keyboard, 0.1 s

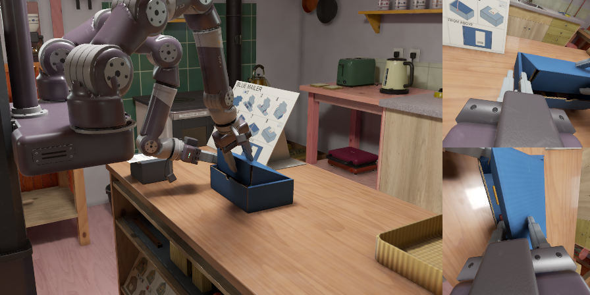R 52 397 1288, 27 90 35, 81 -41 43, 48. L -23 425 1417, 88 32 35, 38 -4 -92, 16. Base. Camera 516, 0 26 96, 100 1 0

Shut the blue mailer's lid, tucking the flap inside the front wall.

R> a1 f2 k2 j2 x1
